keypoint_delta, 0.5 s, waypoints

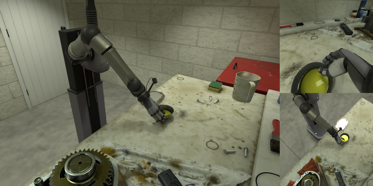R 117 492 698, 70 69 19, 11 16 -98, 19, tips 13 23 104, 17 55 105, 4 56 105, -10 56 102. Camera 526, 0 47 88, 100 0 0

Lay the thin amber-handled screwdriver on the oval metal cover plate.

R488459499497503504498504495t500500500i501500500m500500500r500500500
